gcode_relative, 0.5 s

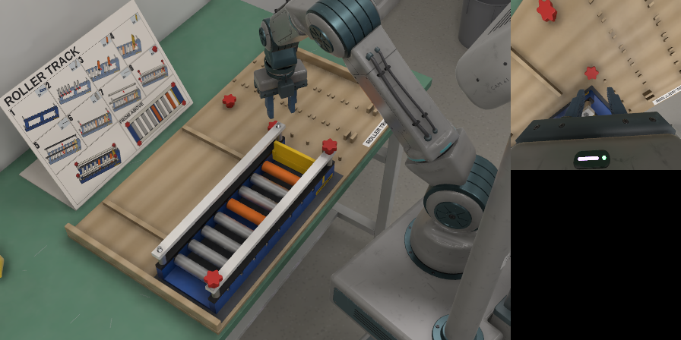R 558 -31 927, 0 0 -100, -39 -92 0, 41. Base. Camera -303 790 2088, 50 -42 -76, -68 -73 -4

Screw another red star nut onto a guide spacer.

G91 G1 X19.8 Y-1.1 Z-39.0 A0.1 B-0.2 C25.0 S41.4
